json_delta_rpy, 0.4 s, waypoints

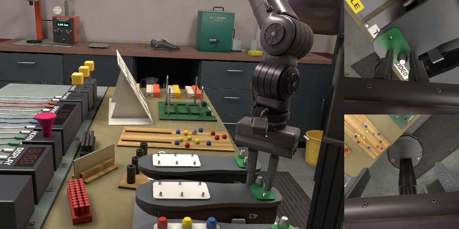R 376 24 589, 0 0 -100, 0 -100 0, 110. L -43 662 152, 0 0 -100, 100 7 0, 27. Base. Camera -238 1269 487, 54 -78 -32, -81 -58 5

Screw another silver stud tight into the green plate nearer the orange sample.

{"right": {"position": {"x": 0.5, "y": -0.4, "z": -0.1}, "rotation": {"roll": 0.0, "pitch": 0.1, "yaw": 0.0}}, "left": {"position": {"x": 1.2, "y": -0.4, "z": 1.2}, "rotation": {"roll": 0.0, "pitch": 0.1, "yaw": 29.4}}, "base": {"forward": 0.0, "left": 0.1, "turn_left": 0.0}}
